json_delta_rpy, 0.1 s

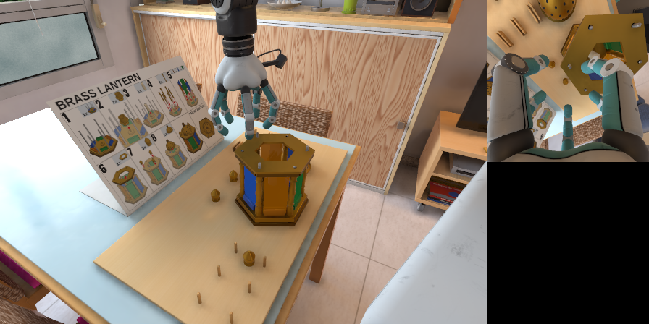R 570 -27 203, -7 -3 -100, -40 92 0, 89, tips 0 -59 147, 45 -15 147, 28 40 147, -29 40 147, -47 -16 147. Camera 146 329 488, 63 -52 -58, -64 -77 -1

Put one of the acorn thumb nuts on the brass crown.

{"arm": {"position": {"x": 5.6, "y": 1.0, "z": 0.0}, "rotation": {"roll": 0.0, "pitch": 0.3, "yaw": 0.5}, "grip": 0.44, "thumb": {"thumb_x": 0.0, "thumb_y": 3.4, "thumb_z": 0.0}, "index": {"index_x": -3.3, "index_y": 1.0, "index_z": 0.0}, "middle": {"middle_x": -2.1, "middle_y": -2.4, "middle_z": 0.0}, "ring": {"ring_x": 2.1, "ring_y": -2.5, "ring_z": 0.0}, "little": {"little_x": 3.2, "little_y": 1.4, "little_z": 0.0}}}
